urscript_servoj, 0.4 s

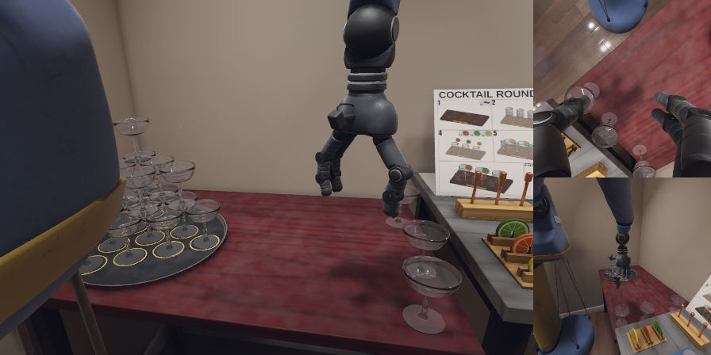R joints 110 62 -128 132 -68 -7 107, 527 -362 225, 0 0 -100, 66 75 0, 104, tips 0 -64 177, 15 62 178, -15 62 178. Torso joints 806. Camera -13 -315 446, 92 20 -34, 21 -98 -3
servoj([1.9116, 1.0742, -2.2371, 2.3021, -1.1924, -0.1229, 1.8691])
rq_move(81)
set_thumb([0.000, -0.064, 0.177])
set_index([0.015, 0.062, 0.178])
set_middle([-0.015, 0.062, 0.178])
set_torso([0.806])

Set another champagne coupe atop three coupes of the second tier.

servoj([1.8555, 1.2797, -2.2351, 2.2566, -1.2160, -0.1848, 1.6904])
set_torso([0.805])
